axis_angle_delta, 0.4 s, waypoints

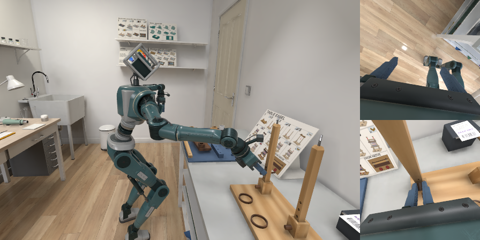R 346 -813 124, 68 -28 -68, -38 -93 0, 13. L 329 332 135, 0 0 -100, 0 -100 0, 110. Base. Camera -249 -1243 514, 43 86 -28, 90 -44 3

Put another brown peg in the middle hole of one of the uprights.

right position: -0.1 0.1 0.2; gripper: 3.0
left position: 0.0 0.0 0.0
base: 0.0 0.0 0.0
